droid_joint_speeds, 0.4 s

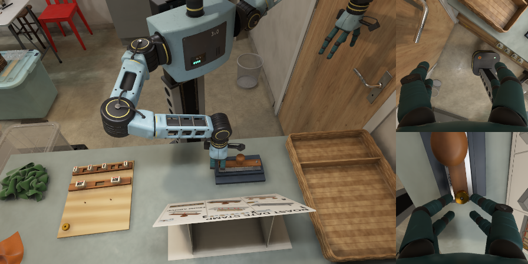R joints 88 46 -105 111 -97 75 -74, 424 -157 78, 0 0 -100, 77 -64 0, 30, tips 18 -23 131, 19 23 131, -19 22 131, -19 -22 131. L joints -4 116 18 101 118 -97 108, 402 412 348, 0 0 -100, 0 -100 0, 112, tips 19 66 131, 19 -66 131, -19 -66 131, -19 66 131. Torso joints 727. Base. Camera 775 -439 863, -53 30 -80, 55 84 -5

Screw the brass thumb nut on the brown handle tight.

[0.07, -0.08, -0.06, -0.15, 0.09, -0.03, -2.10, 0.78, -0.002, 0.004, 0.000, 0.000, -0.005, 0.000, 0.000, -0.006, 0.000, 0.000, 0.006, 0.000, 0.00, 0.01, 0.01, -0.01, 0.01, -0.01, 0.00, 0.00, 0.000, 0.000, 0.000, 0.000, 0.000, 0.000, 0.000, 0.000, 0.000, 0.000, 0.000, 0.000, -0.005, 0.000, 0.000, 0.000]
